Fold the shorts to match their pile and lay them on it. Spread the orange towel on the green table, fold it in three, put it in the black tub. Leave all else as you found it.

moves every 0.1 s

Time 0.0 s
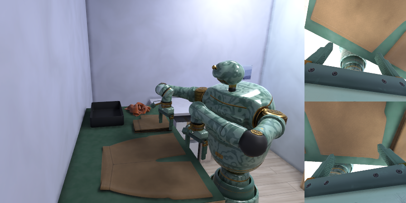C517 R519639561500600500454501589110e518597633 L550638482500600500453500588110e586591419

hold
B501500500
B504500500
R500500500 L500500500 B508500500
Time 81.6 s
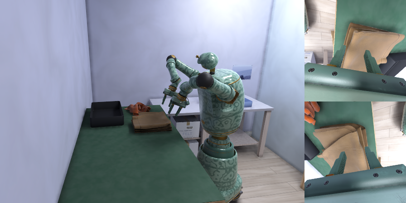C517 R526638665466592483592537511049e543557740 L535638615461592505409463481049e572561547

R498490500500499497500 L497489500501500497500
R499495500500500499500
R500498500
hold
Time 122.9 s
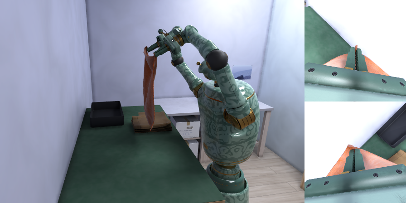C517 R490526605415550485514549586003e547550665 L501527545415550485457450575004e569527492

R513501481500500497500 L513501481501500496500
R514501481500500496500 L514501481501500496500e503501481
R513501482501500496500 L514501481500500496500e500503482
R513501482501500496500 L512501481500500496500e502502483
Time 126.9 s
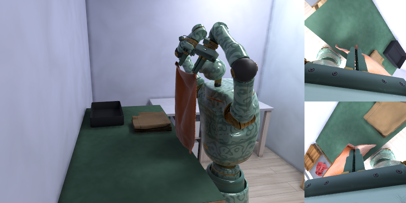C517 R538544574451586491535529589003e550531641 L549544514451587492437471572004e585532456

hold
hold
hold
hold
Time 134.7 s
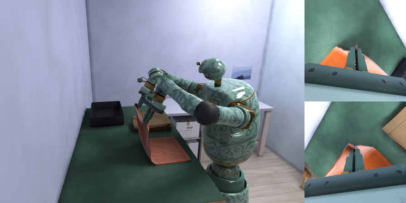C517 R476609564454589493536526589003e515574638 L487609502454588491435474572004e550573447

R478523496499500502500 L477523497500500502500
R478523496500500502500 L477523497500500502500
R478523496500500502500 L478523496500500502500
R478523496499500502500 L478523496500500502500
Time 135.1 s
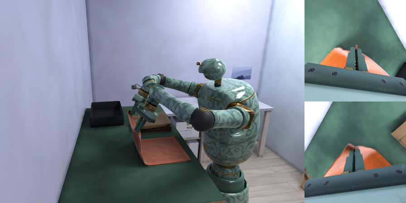C517 R466620562452588492536527589003e512581636 L476620500452587491436472572004e547580448

R478523496499500503500 L478523497500501502500
R478523496e496520495 L479524497499501503500
R478523496500500503500 L479524496499500504500
R478524496499500504500 L478524496
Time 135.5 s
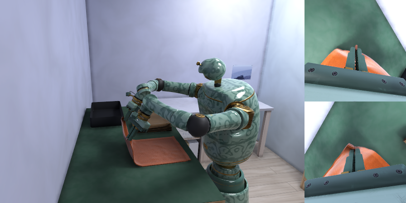C517 R455631560449586492535529589003e510589632 L466631498449585490437471572004e544588450

R479524496499500504500 L478524497500500503500
R479524496499500503500 L479524497500500504500
R479524496499500503500 L479524496500500504500
R478523496499500503500 L478524496500500503500
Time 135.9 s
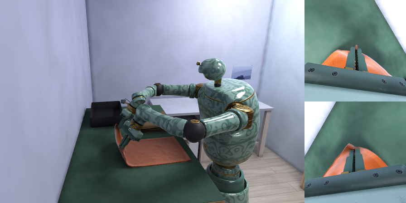C517 R446642558445583491534531589003e509597629 L457642496445583490439468572004e541595454

R478523496499500503500e498511488 L478523497499500503500
R478523495500500504500e499510487 L478523497499500504500
R478523496500500504500 L478523497
R478523496499500503500 L478523496500500503500
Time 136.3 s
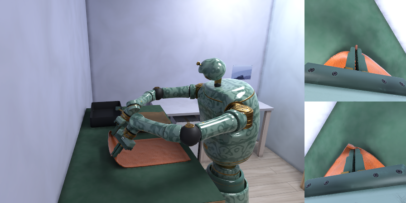C517 R436653557442581491532533589003e509602622 L447653495443581489440467573004e538603459

R478522496 L478522497500500503500
R480519496499500502500 L480519497
R483516496 L483516497500500502500
R488511497500500502500 L488511498
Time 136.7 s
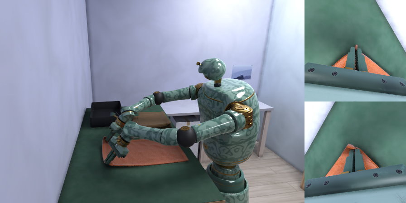C517 R427662555440580490532534588003e509609614 L438662493440580489441466573004e536609467

R493505498 L493506500
L497501500500500501500
R500500501
hold
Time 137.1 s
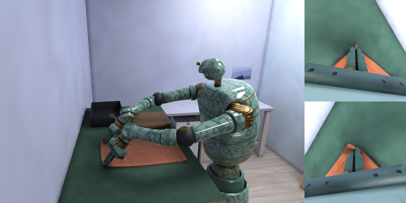C517 R426663555439579491531534589003e509610612 L437663493440579489441465573004e535610469

R500499500
hold
R501499500499499500510 L501499500500500501490
R501499500499499500504
R500499500500500500506 L500499501500500500510
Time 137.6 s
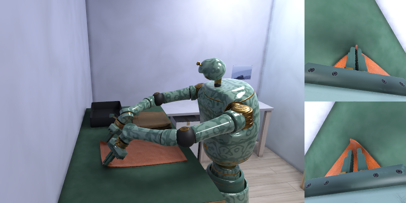C517 R426663555440579490531535588003e509610613 L437663493439579489441465573003e535610468

L500499501
R501499500500500501513 L500499500500500500513
hold
R501499500499500500510 L501499501501500500510
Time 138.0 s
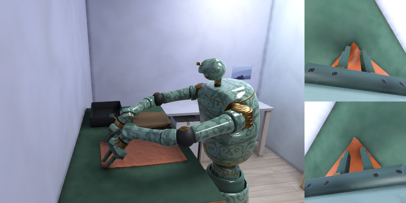C517 R426663555439579490531535588027e509610613 L437663493439579489441465573027e535610469

hold
R501498500500499499500 L501499500
R503494500 L503495500500500499500
R504490501500500498504 L505490500500500498504
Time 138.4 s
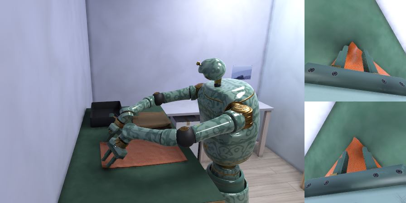C517 R426662555440579489530535589037e509609613 L437662493440579490441465573037e535610468

R506487501501500497500 L506486501500500498500
R507485501 L507485502500501497500
R507484501502497498500 L506485501498504496500
R506485502505493497500 L506485501496507496503
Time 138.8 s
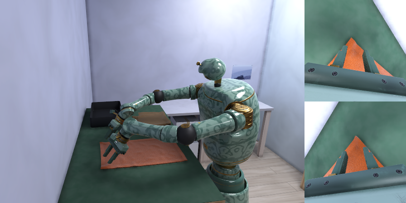C517 R429656555443582489530533590041e508605615 L440656494443582490441468575041e535605467

R506485501507488497500 L507485501495511495500
R507486501509486497503 L507485501493514494500e500490498
R508485501510485497500 L507485502492515494500
R508485501510485497500 L508485503492515494500
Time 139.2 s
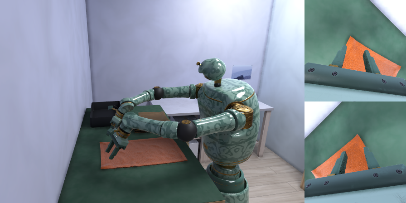C517 R432650555449585489512520597044e508599616 L442650494449585492455481587044e535600466

R508484501509485497500 L508484502492515495500
R508484500509485497500 L507484502492515495503
R507485501509487498500 L507485501493513495500
R506488501507489498503 L506487501494511495500
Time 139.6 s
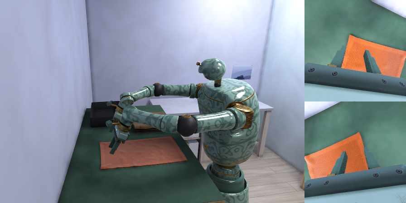C517 R435643556454589491491506599044e508593615 L445643495454588493474494597047e535594466

R505491501505492498500 L505491501495508496500
R503494501503495499500 L503494501497505498500
R501497500
hold
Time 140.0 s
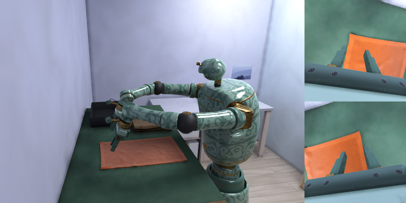C517 R436641556457590491482501598047e508591615 L446641496456590493483500599047e535591466

hold
R501499500
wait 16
B502500500
B506500500
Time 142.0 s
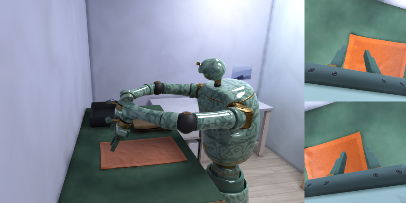C517 R435640556457590491482501598047e508590615 L446641495456590493483500598047e534591466

B509500500
B512500500
B513500500
B513500500
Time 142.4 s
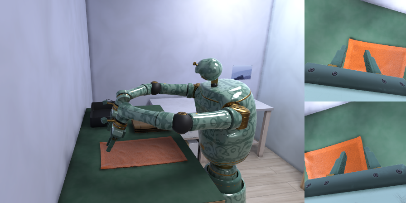C517 R430641555457590491482501598047e503590614 L441641494456590493483500598047e530591465

B512500500
B510500500
B506500500
hold
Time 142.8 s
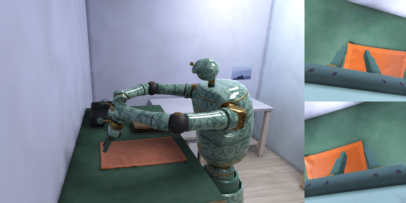C517 R426641554457590491482501598047e499591613 L437641494457590493483500598047e525591465

hold
hold
hold
R500502500 L500502500
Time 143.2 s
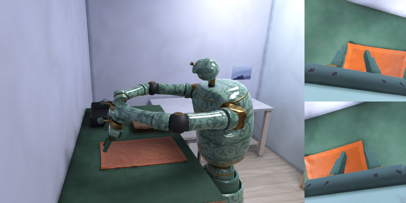C517 R427641554457590491482501598047e499590613 L437641494456590493483500598047e525591465

R499504499500500500497 L500504500500500500497
R497509499 L499509500
R496514498501499500500 L497515500500499500500
R495518498 L496519501
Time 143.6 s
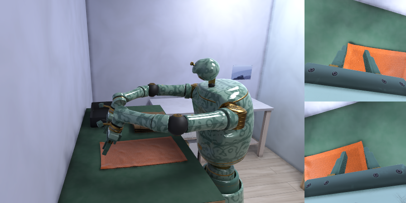C517 R425646553457590492482500598044e499593611 L436646494457590492482500598044e525594466

R494520497 L496520501501499499500
R493521497501499500500 L496520500
R494521497501499500497 L496520500500499500497
R494521497 L496521501500499500500
